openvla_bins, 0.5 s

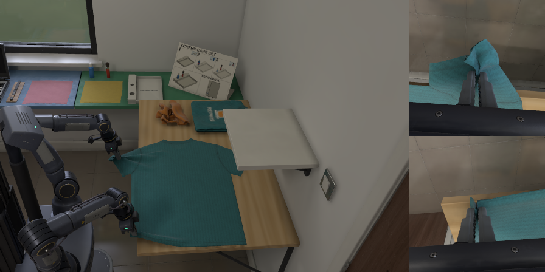R -288 395 1542, 17 73 66, -12 -65 75, 5. L -428 101 1868, 17 73 66, -13 -65 75, 5. Base. Camera 2172, 9 -76 -64

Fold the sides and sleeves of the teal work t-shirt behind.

91 127 121 127 122 135 14 94 128 122 127 122 135 16 128 128 128
